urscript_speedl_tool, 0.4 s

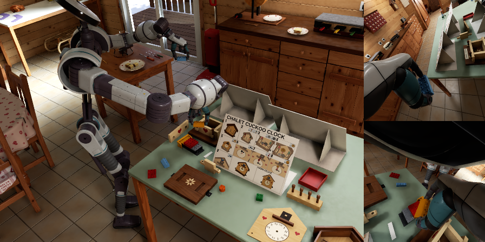R -2 1112 1552, -4 98 -21, -98 0 17, 37, tips 23 18 153, 22 95 155, 9 56 79. L -90 942 2097, 1 100 0, -99 1 16, 34, tips 22 -24 153, 21 -101 155, 8 -56 78. Base. Camera 1295, -5 58 82, 100 9 0

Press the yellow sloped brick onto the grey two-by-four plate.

speedl(in_tool([0.046, 0.026, 0.053, 0.14, 0.00, -0.68]), a=5) # right
rq_move(208) # right
set_thumb([0.000, 0.000, 0.000]) # right
set_index([0.000, 0.000, 0.000]) # right
set_middle([0.000, 0.000, 0.000]) # right
speedl(in_tool([0.000, 0.000, 0.000, 0.00, 0.00, 0.00]), a=5) # left
rq_move(215) # left
set_thumb([0.000, 0.000, 0.000]) # left
set_index([0.000, 0.000, 0.000]) # left
set_middle([0.000, 0.000, 0.000]) # left
set_base([0.000, 0.000, 0.000])
